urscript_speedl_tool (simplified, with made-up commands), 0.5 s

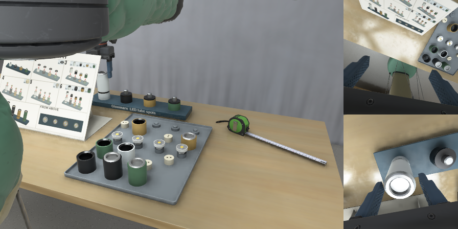R -295 376 1195, 0 100 0, 95 0 -33, 64. L -440 27 851, 0 100 0, 99 0 -16, 110. Camera 511, 1 43 90, 100 -1 0

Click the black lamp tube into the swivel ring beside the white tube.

right: speedl(in_tool([0.002, 0.000, -0.161, 0.00, 0.00, 0.00]), a=5)
right: rq_move(107)
left: speedl(in_tool([0.003, 0.000, 0.001, 0.00, 0.00, 0.00]), a=5)
left: rq_move(0)
